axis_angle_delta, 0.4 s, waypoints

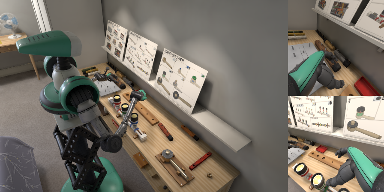R 428 -51 262, -9 63 -77, 98 18 4, 84, tips 15 -3 124, 24 96 126, 6 96 126, -10 40 66, -21 39 60. L 498 418 150, 73 -27 -63, -34 -94 0, 66, tips 15 -6 124, 24 -87 125, 7 -88 125, -10 -40 66, -21 -39 59. Base. Camera -154 -1060 1096, 44 69 -58, 84 -54 1

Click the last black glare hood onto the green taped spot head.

done
